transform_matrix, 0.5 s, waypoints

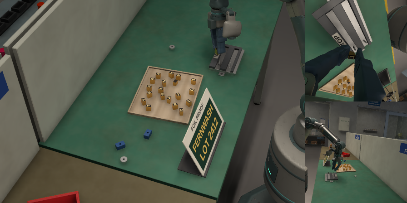R 335 -387 81, -9 28 -96, -37 88 30, 18. Base. Camera 547 1064 1225, 3 -71 -70, -100 -2 -3
matrix: -0.924 -0.370 -0.091 0.335 -0.381 0.881 0.282 -0.387 -0.024 0.295 -0.955 0.081; gripper: 0.018
base: 0.000 0.000 0.000

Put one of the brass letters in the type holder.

matrix: -0.399 -0.879 -0.260 0.255 -0.917 0.381 0.121 -0.467 -0.007 0.287 -0.958 0.069; gripper: 0.010
